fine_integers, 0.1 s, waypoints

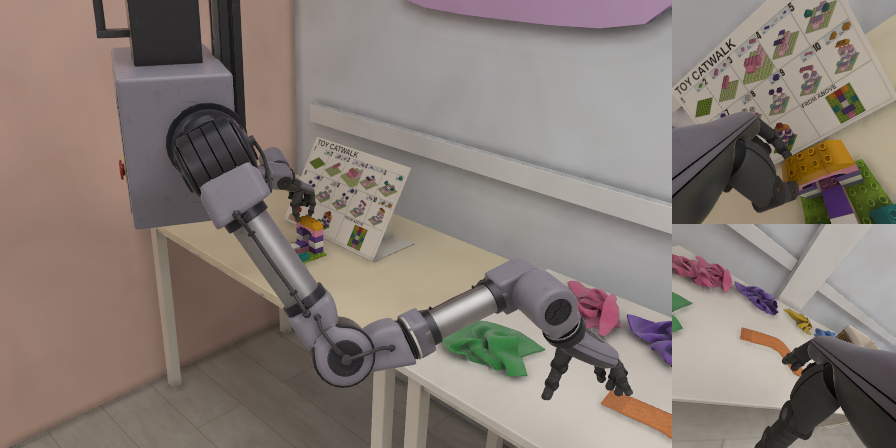R 593 -424 195, 0 0 -100, 100 0 0, 96, tips 15 -12 123, 26 105 124, 5 106 125, -16 106 122, -40 102 103. L 421 659 83, 1 0 -100, -85 -53 -1, 16, tips 13 -25 124, 22 -66 126, 5 -45 63, -12 -43 56, -28 -40 51. Base. Camera -97 -1171 910, 29 86 -41, 95 -32 1
59266,-42408,19471,22213,22215,-2,9600,1503,-1207,12306,2592,10544,12443,500,10634,12532,-1610,10619,12174,-3972,10202,10318,42112,65939,8336,-27495,15152,-129,1572,1350,-2459,12406,2214,-6592,12585,500,-4471,6274,-1180,-4308,5573,-2780,-4041,5074,0,0,0

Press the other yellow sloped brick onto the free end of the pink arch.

59166,-42456,19552,22210,22208,-7,9600,1499,-1201,12307,2592,10539,12445,500,10631,12533,-1610,10615,12175,-3972,10200,10320,42108,65939,8154,-27499,15182,-103,1507,1369,-2477,12387,2207,-6612,12550,500,-4475,6269,-1160,-4317,5574,-2761,-4052,5075,-15,24,5
